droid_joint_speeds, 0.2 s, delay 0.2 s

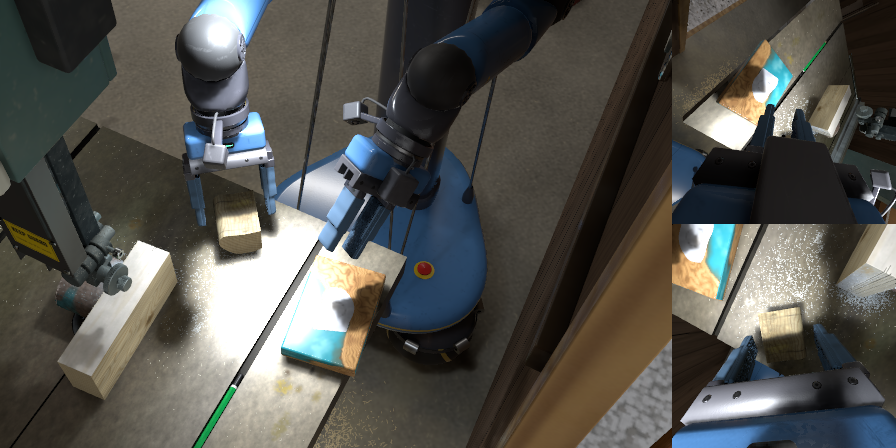R joints -19 13 97 7 -91 161, 543 -26 48, 27 22 -94, 63 -77 0, 80. L joints -7 -3 116 6 -68 52, 559 135 104, 69 -18 -70, 45 -65 62, 28. Torso joints 817. Camera 1027 332 904, -51 -22 -83, -44 90 3

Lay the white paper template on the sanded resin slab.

[0.05, -0.09, 0.51, 0.02, -0.42, 0.01, 0.15, 0.00, 0.00, 0.00, 0.00, 0.00, 0.00, 0.71, 0.000]
